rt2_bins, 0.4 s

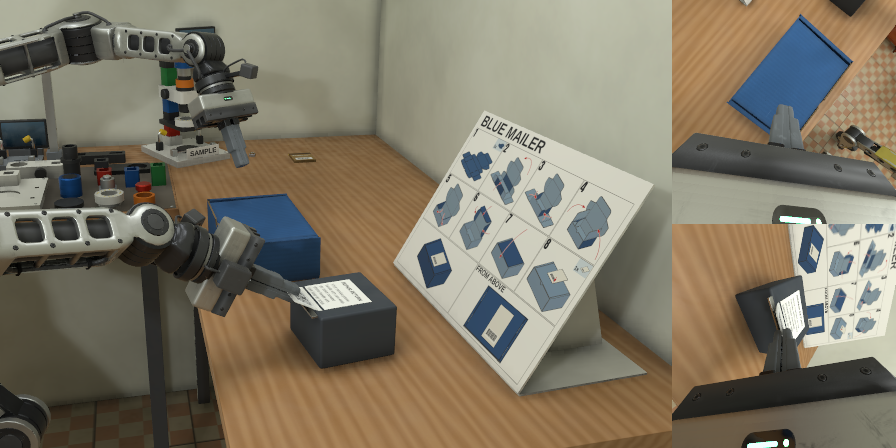R 655 -233 92, 83 26 -49, 47 15 87, 0. L 584 172 157, 31 -39 -86, -78 -62 0, 0. Base. Camera 628 -1142 527, 9 93 -35, 100 -9 2

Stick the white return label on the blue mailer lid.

0 131 129 159 128 128 128 255 128 128 128 128 128 128 255 128 128 128
